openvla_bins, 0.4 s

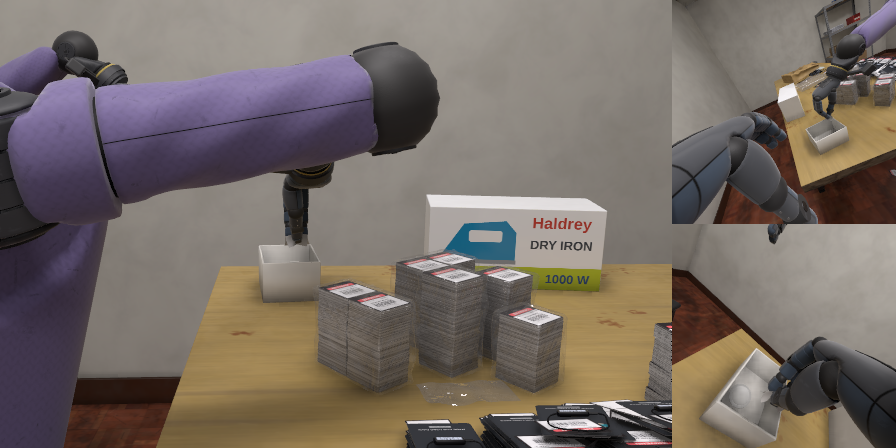R -59 9 1012, -2 94 35, -9 -35 93, 0, tips 16 32 106, 26 42 107, 7 42 107. L -294 -129 1108, 20 98 -6, -97 19 -17, 83, tips 17 11 104, 26 -92 107, 7 -92 107. Camera 326, 1 -98 -21

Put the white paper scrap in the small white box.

128 122 150 124 113 128 0 128 128 128 128 128 128 128 128 128 128 128 128 128 128 128 255 128 128 128 128 128 128 128 128 128
